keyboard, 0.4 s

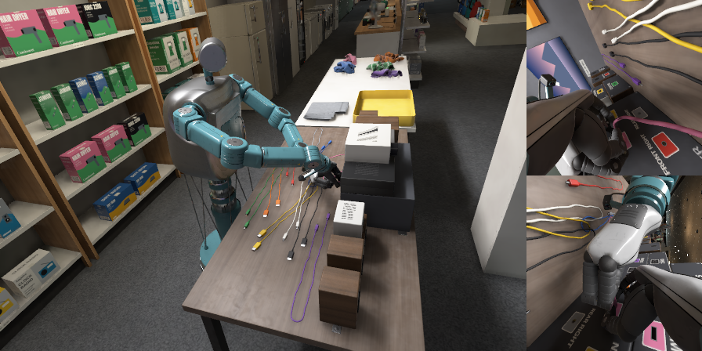R 232 724 1048, 54 82 -21, 29 5 96, 5, tips 18 32 107, 19 61 109, 6 45 63. L 207 724 1054, 86 35 -36, 39 0 92, 0, tips 18 -34 107, 19 -53 108, 7 -43 74. Base. Camera 830, -6 52 85, 99 12 0

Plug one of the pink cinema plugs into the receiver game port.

R> d3 f1 s1 x5 L> d4 r1 s2 thumb 1 -10 -6 index 2 10 -7 middle 0 0 -2
